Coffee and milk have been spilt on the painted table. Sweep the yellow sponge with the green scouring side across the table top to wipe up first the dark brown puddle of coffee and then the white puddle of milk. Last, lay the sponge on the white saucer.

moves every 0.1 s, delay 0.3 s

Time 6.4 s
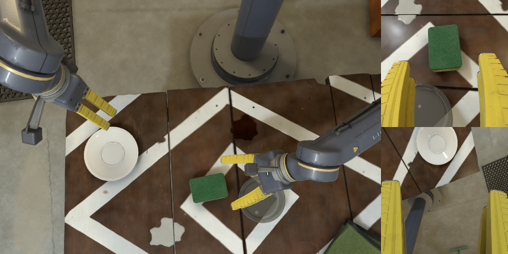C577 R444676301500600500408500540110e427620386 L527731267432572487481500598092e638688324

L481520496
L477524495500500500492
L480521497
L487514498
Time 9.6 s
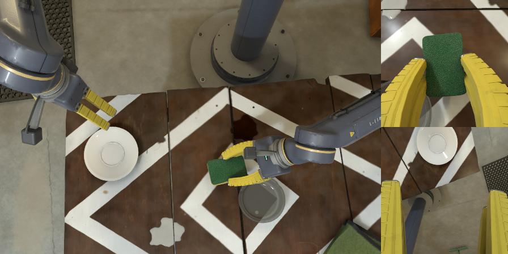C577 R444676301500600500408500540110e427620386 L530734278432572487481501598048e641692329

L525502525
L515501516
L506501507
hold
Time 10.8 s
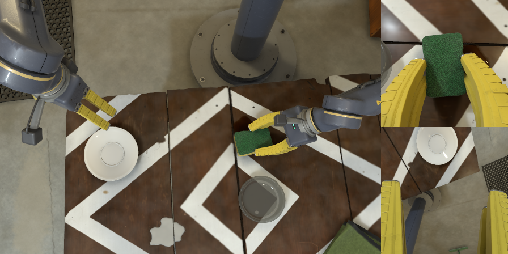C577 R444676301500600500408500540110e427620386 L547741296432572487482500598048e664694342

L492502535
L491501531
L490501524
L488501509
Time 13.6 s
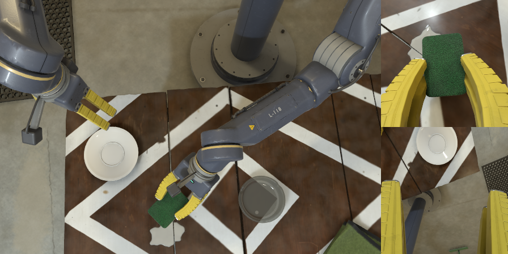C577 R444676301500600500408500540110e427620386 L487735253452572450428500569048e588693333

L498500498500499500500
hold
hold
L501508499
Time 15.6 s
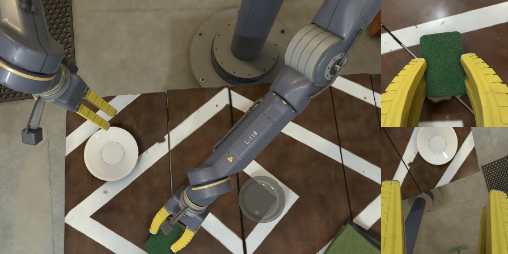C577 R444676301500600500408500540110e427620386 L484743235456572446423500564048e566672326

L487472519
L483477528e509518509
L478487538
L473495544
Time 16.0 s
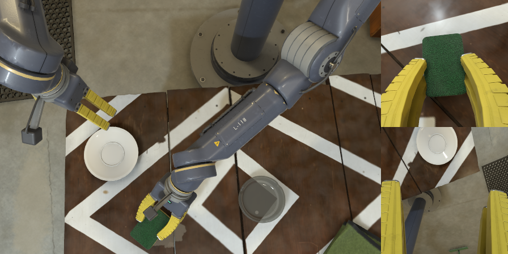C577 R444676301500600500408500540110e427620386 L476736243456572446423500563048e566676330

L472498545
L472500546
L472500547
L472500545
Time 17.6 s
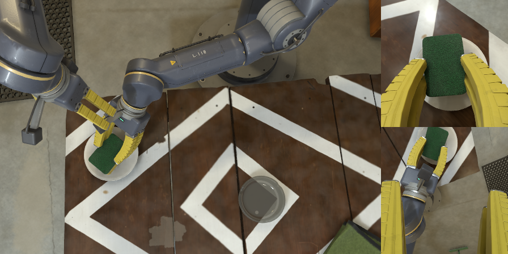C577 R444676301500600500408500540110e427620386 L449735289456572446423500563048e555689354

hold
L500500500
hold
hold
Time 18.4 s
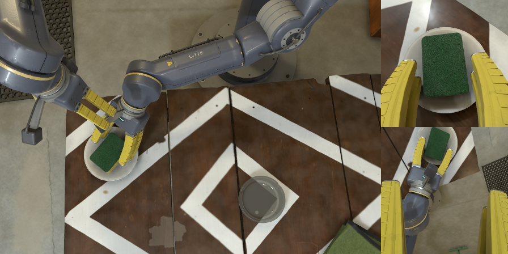C577 R444676301500600500408500540110e427620386 L449739290456572446423500563075e555688352

L511482513
L516474518500500500521
L521469519
L523467518500500500531e517518511
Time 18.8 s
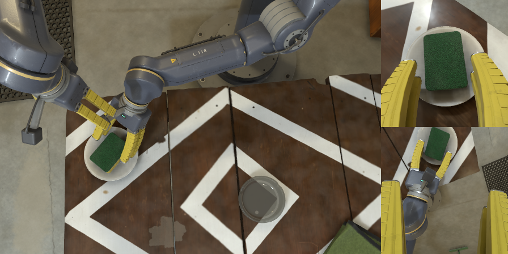C577 R444676301500600500408500540110e427620386 L451734294456572446423500563075e559692354

L522467517e513514510
L521469516500499499518e509512511
L516477512
L509485508
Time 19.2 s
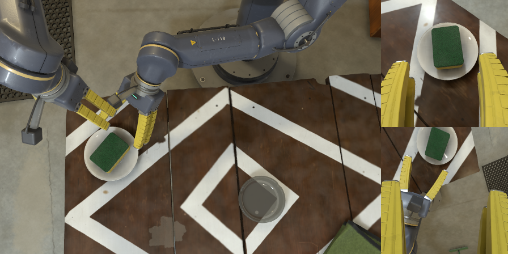C577 R444676301500600500408500540110e427620386 L460722301455572447423499564098e565699358

L504493504500500500500
hold
hold
hold
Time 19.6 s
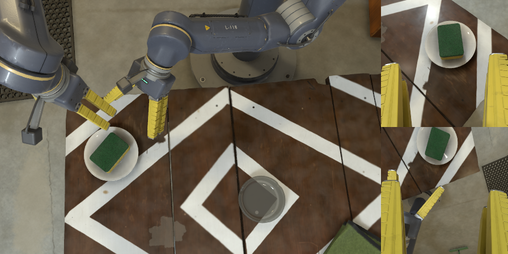C577 R444676301500600500408500540110e427620386 L466713305456572446423500563110e568703362

hold
hold
hold
hold
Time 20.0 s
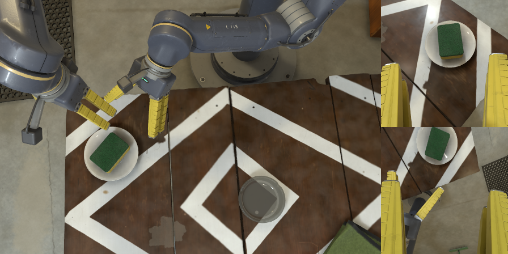C577 R444676301500600500408500540110e427620386 L466713305456572446423500563110e568703362

hold
hold
hold
hold
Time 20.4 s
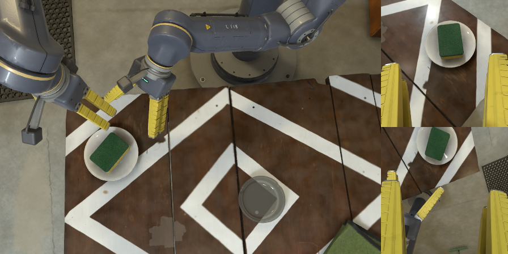C577 R444676301500600500408500540110e427620386 L466713305456572446423500563110e568703362

hold
hold
hold
hold
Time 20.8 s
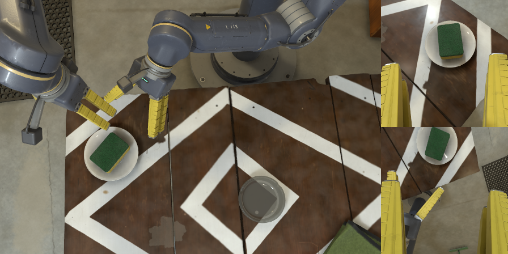C577 R444676301500600500408500540110e427620386 L466713305456572446423500563110e568703362

hold
hold
hold
hold
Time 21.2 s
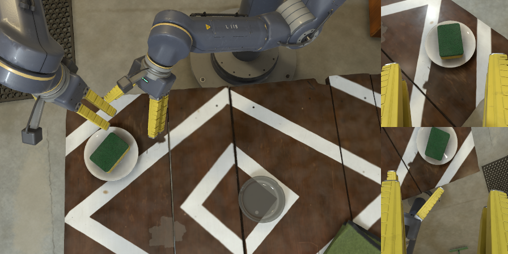C577 R444676301500600500408500540110e427620386 L466713305456572446423500563110e568703362

done
